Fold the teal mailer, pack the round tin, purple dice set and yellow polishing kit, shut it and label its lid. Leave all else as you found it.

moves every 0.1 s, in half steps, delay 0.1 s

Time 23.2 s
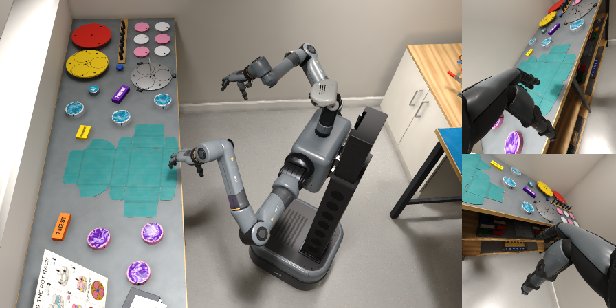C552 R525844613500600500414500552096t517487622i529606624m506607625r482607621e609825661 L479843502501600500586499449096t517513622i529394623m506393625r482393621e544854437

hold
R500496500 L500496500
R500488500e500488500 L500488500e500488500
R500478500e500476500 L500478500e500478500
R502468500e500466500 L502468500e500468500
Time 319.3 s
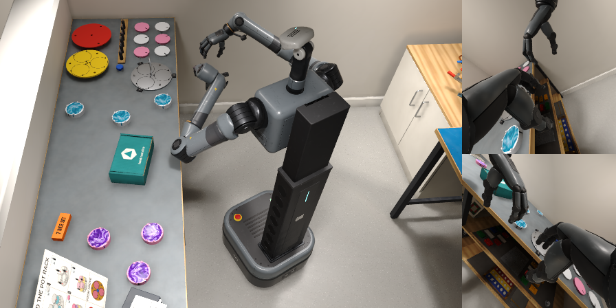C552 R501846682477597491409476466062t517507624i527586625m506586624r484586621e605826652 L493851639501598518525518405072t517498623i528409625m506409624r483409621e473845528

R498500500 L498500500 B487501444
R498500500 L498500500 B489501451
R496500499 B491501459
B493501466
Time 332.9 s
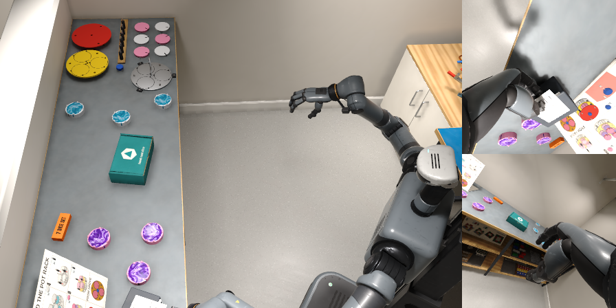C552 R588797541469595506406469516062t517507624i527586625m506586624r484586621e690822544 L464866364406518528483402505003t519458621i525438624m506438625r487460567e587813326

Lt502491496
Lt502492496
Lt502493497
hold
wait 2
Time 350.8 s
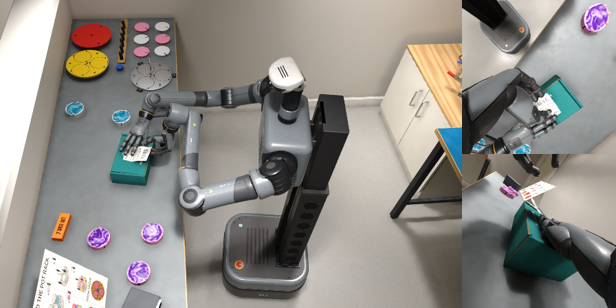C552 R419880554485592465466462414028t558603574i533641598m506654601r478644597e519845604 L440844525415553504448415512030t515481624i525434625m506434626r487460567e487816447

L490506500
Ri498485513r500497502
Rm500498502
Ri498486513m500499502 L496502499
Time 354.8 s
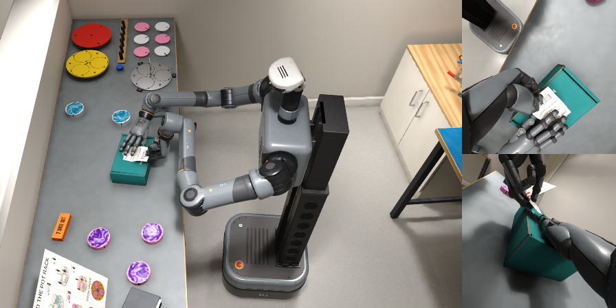C552 R419880554485592465466462414028t558603574i533642597m506653600r478644597e519845604 L433859532416553515450415519000t522445616i525433625m506434626r487460567e488820450

Rm500493508 L498502501
R501518502 L495498503
R503506503i499492509 L493490504
R506494501i499492508 L489482504
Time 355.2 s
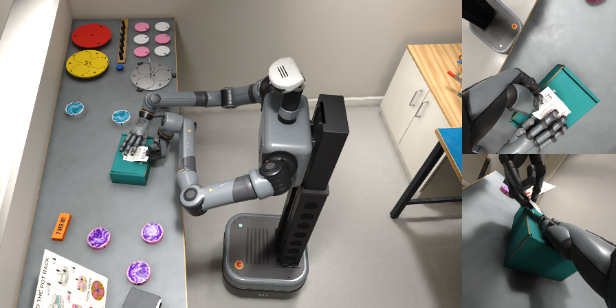C552 R419880554485592465466462414028t558603574i533642598m506653601r478644597e519845604 L433859532416553515450415519000t522445616i525433625m506434625r487460567e488820450

R506484501510502494500 L487480503
R507484512i499495504m500496504r501497502 L489480504
R506488528i499498502m500497503r500502497 L491482502
R503494540r500504496 L492486500
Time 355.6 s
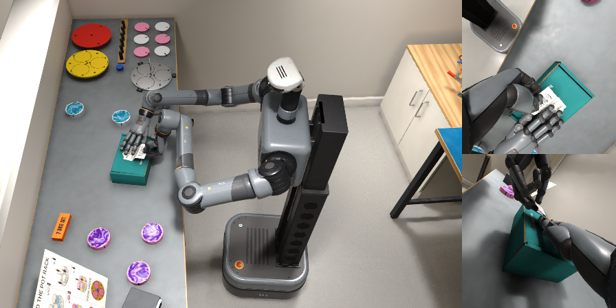C552 R421877556487594469464466413022t558603574i532636604m506648607r479639602e520844607 L430855532416553515450416519000t522445617i525433625m506435625r487460567e487817452

R501496546i499500500m500504496r500504496 L496492501
R503500546i500502498m500506494
R504500542i500503497m500505494 L500500500
R503502538i500504496
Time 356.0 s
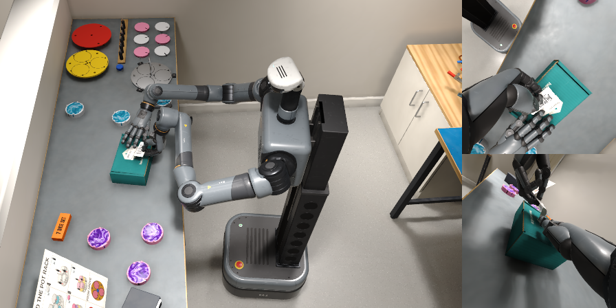C552 R421876565487594469464467413024t558603574i533637603m506650605r478644597e521843609 L429853533417553515450416519000t522445616i525433625m506435625r487460567e487816452

R503508530i500504496
R501514521i500503496m500501499
R499520512
R501520504
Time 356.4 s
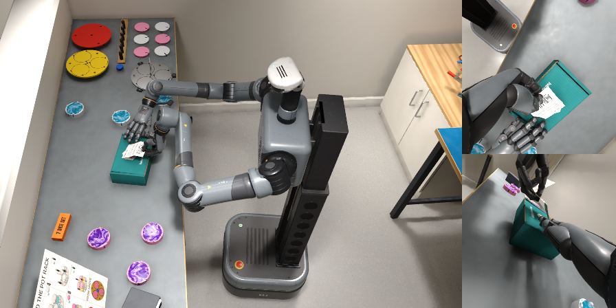C552 R422878571487594470464467413028t558603574i533641598m506652601r478644597e522842611 L429853533416553515450415519000t522444616i525433625m506435625r487460567e487816452

Ri500500501
hold
R500506500i500500501m500498502
Ri500501499m500498503
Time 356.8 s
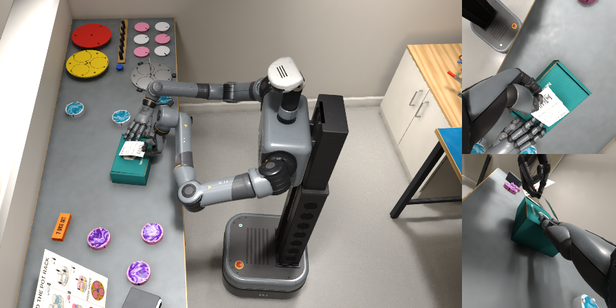C552 R422879572487594469464466413029t558603574i533643596m506654600r478645596e522842610 L429853533416553515450415519000t522444616i525433625m506435625r487460567e487816452

hold
Rm500497504r500498502
Ri500500499r500498503
L502498499
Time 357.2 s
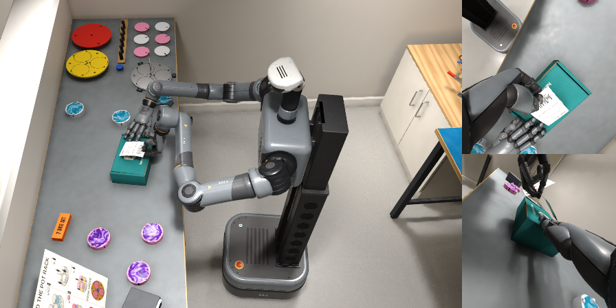C552 R422880572487594469464466413030t558603574i533644595m506654600r478645596e522842610 L429853533416553515450415519000t522444616i525433625m506435625r487460567e487816452

Rm500497504
Ri500500499
Ri500499500m500497503r500498502
Rm500494506
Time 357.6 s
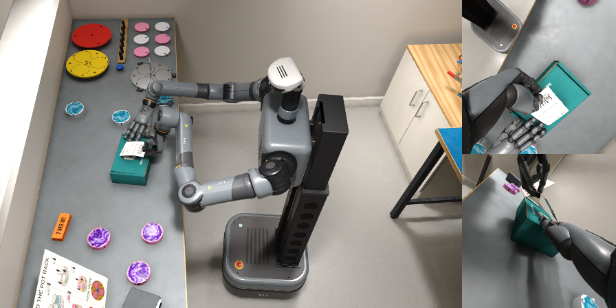C552 R422879572486594469464466413029t558603574i533642597m506654601r478645597e522842610 L430853532416553515450415519000t522444616i525433625m506435625r487460567e487816452

R500506500i500501498m500497502 L498502501500498500500
R500492500505498497500m500498501 L493508504500492502500
R496474499i500502496m500499500r500500499 L486514507497486503500
R485458492507490496500i500503496m500500498r500501499 L484518506497482503500
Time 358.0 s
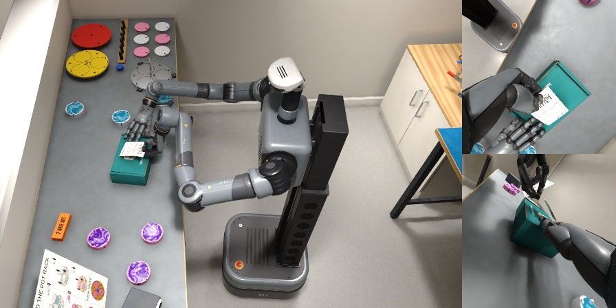C552 R422878572487594469465466413026t558603574i533641599m506651604r478643598e522842610 L429854533416552513450415517000t522444616i525433625m506435625r487460567e487817453

R473448485509480496500m500503495 L485518505499484504500
R464448479511474496500 L489516502499490504500
R464454471511476496500m500504495 L494516501500496502500
R475470457507484498500m500504495 L496510499
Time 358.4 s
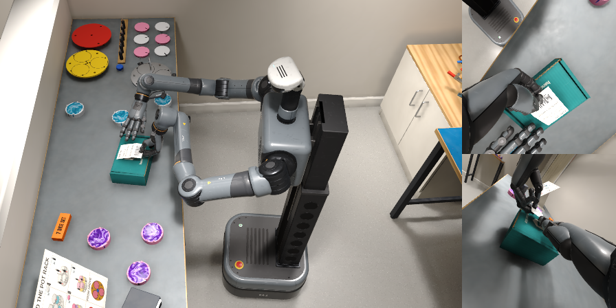C552 R417868570493596473475472407026t558603574i533641599m506649606r478644597e511833607 L426857534413550503451414513000t522444616i525433625m506435625r487460567e487817458

R490490448504492499500
R499516461
R505538481
R505544495
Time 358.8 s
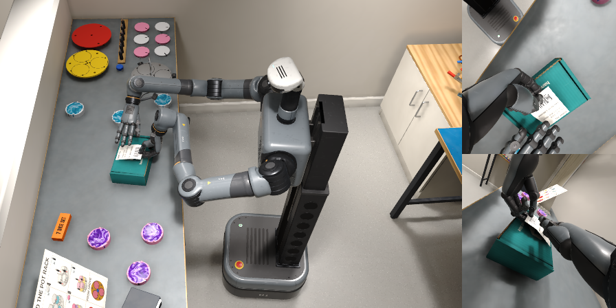C552 R414867560496597477483476404026t558603574i533641599m506650605r478644597e504830600 L426859533413550502451414513000t522444616i525433625m506435625r487460567e487818458

R502540499 L496502501
R502534499 L494502501
R502532499i500501498 L494500501
R502534499i500501498
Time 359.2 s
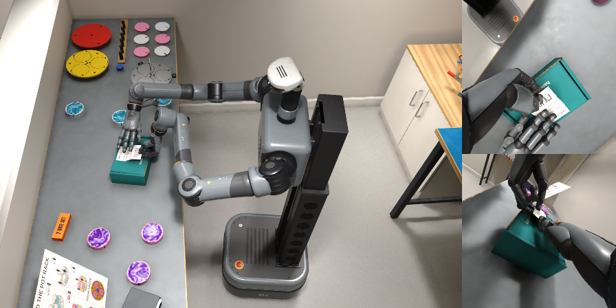C552 R414874560496597476482476405027t558603574i533642598m506650605r478644597e505832599 L425859534413550502451414513000t522444616i525433625m506435625r487460567e487818458

R502534500 L496500501
R502530500i500496503m500501498
R502526500i500499500m500499500r500500499
Ri500496503m500496504r500499500
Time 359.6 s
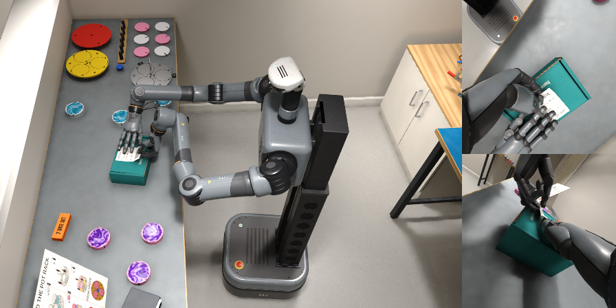C552 R414878560494596473482472406030t558603574i533644595m506654600r478645596e505833598 L424859534413550502451414513000t522446617i525431625m506432626r487460567e487818459

Ri500499500m500498501r500498502
Ri499496503m500495504r500499502
Ri500498499m500498501r500499502
Ri500496502m500495503r500498503
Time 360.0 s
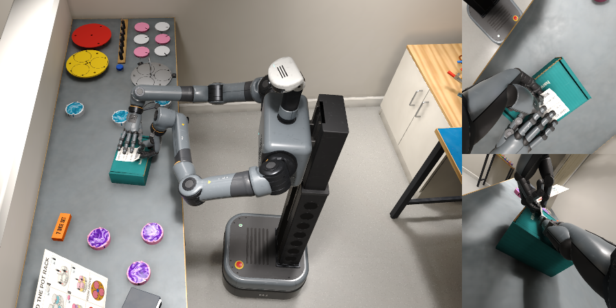C552 R414878560494596472483471406030t558603574i533644595m506655600r478646595e505833598 L424859534413550502451414513000t521447618i525431625m506432626r487460567e487818459

Ri500498499m500496502
R502514500i500496502m500497501
R502504500i500498502m500496503
R502492500i500498503m500496504
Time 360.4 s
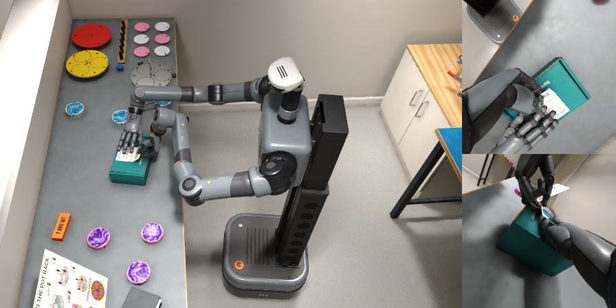C552 R414879559494596473482472406030t558603574i534644591m506655596r478647593e505834598 L424859534413550502451414513000t521447618i525431625m506432626r487460567e487818459

R502484500i500498503m500496505
R504476501i500499503m500496505r500497504
R506472499m500496505r500496504
R506474499m500500502r500499500
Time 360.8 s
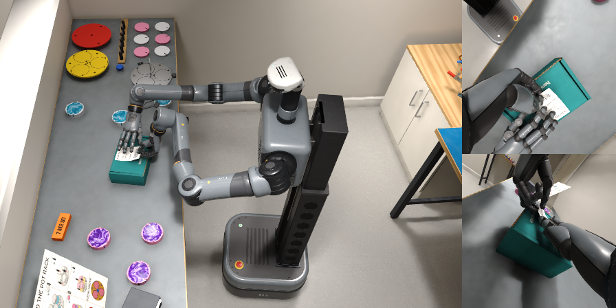C552 R415876560496597476482475405028t558603574i533643594m506651600r478644598e506833599 L424859534413550502451414513000t521446617i525433625m506434625r487460567e487817459

R504484501i500499502m500501502r500501498
R502494500i500499502m500501501
Rm500501499 Li500504499m500502499
Lm500503499
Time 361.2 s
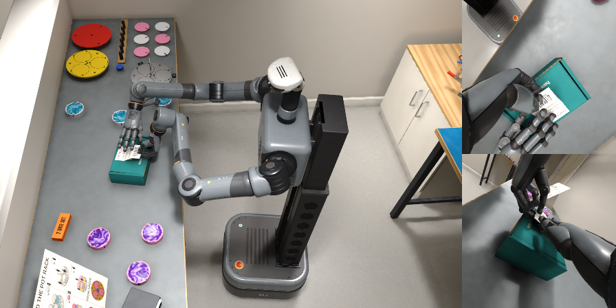C552 R416872560496597476482476405028t558603574i533643596m506651603r478644597e506833600 L424859534413550502451414513000t521445617i525433625m506435625r487460567e487817459

hold
R501512496m500501499
R503526495
R503532497
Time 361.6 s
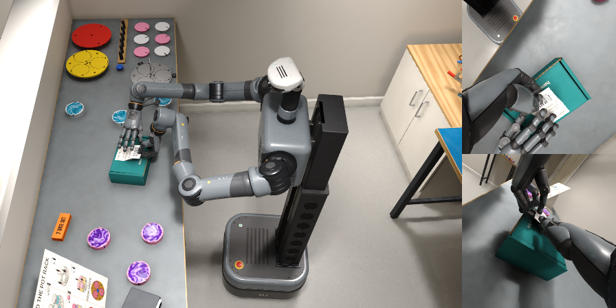C552 R416873559496597476482476405028t558603574i533642597m506653601r478644597e506833600 L424859534413550502451414513000t521445617i525434625m506435625r487460567e487817459

R502532499
R502532499
R502534499
R502530499
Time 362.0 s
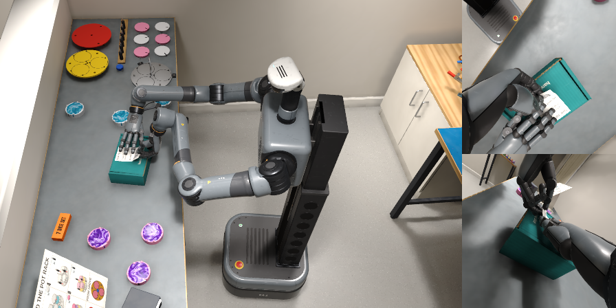C552 R416878559495597474483474405031t558603574i534645593m506655598r478645595e507835599 L424859534413550502451414513000t521447618i525432625m506433626r487460567e487818459

R502524499507500498500m500497504r500498503
hold
Ri499495507m500495506
Rm500494507r501495506 Lt498509504i500501500m500501500
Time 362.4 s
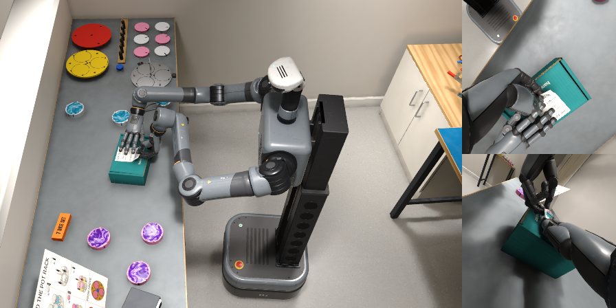C552 R416880559494596472483471406033t558603574i534647591m506658595r478648592e507836599 L424859534413550502451414513000t521447618i525432625m506433626r487460567e487818459

Ri499494508m500494508 Lt498509503i500501500m500501500
Ri499494508m500494508r501494507 Lt498509503m500500499
Ri499494508m500493509r501494508 Lt499507502i500501500m500500499
Rm500491511r501493508 Lt499507501m500501499
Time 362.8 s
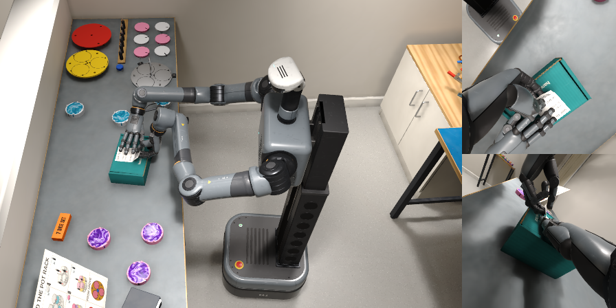C552 R416879559494596471483471406032t558603574i534646593m506657597r478647594e507836599 L424859534413550502451414513007t520455621i525431626m506432627r487460567e487818459

Ri499493508m500491511r501494507 Lt499507501
Lt499506501m500501500
Ri499493507m500492509r501494507 Lt499507501
Ri499494506m500492509 Lt499507501
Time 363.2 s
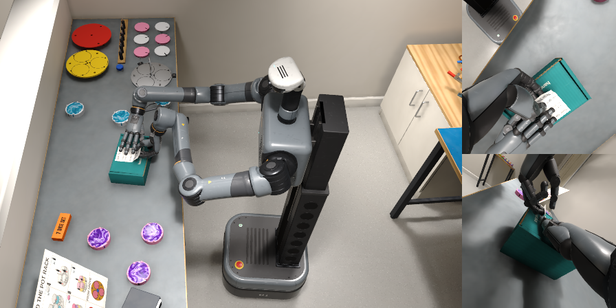C552 R416879559493595471483470406030t558603574i533644595m506655599r478645596e507836599 L424859534413549502451414513016t518463622i526431626m506432627r487460567e487818459

Ri499493507m500492509 Lt499507501
Ri499493507m500492508 Lt499507501
Rr501495505 Lt499507500
Ri499493507m500492508 Lt499506500
